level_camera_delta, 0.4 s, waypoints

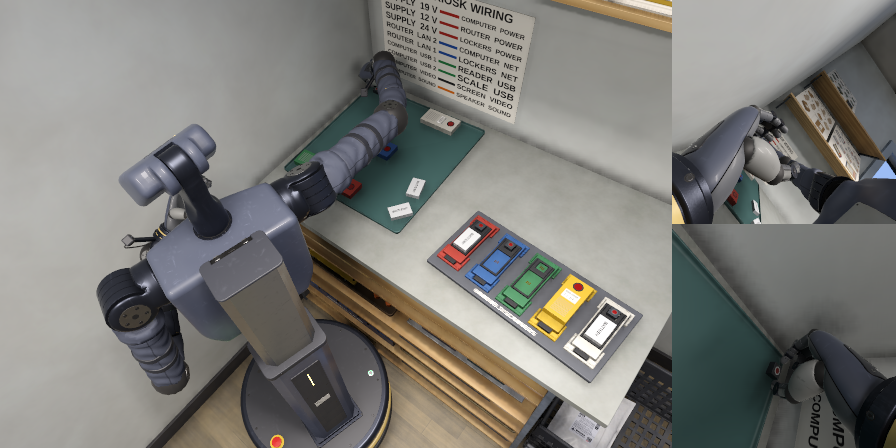R -20 1123 1397, 29 91 31, -73 0 68, 18, tips 15 24 125, 15 70 126, 7 44 74, -10 40 66, -21 39 59. L -464 872 761, 93 -38 0, 14 34 -93, 52, tips 15 -14 124, 21 -80 125, 4 -80 125, -12 -81 122, -27 -83 109. Base. Camera 1154, -12 80 58, 99 15 0

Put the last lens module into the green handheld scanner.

R500510499500500500501t500500500i500500500m500500500r500500500l499500500 L500500500t500501500i500500500m500500500r500500500l499499501 B500500500
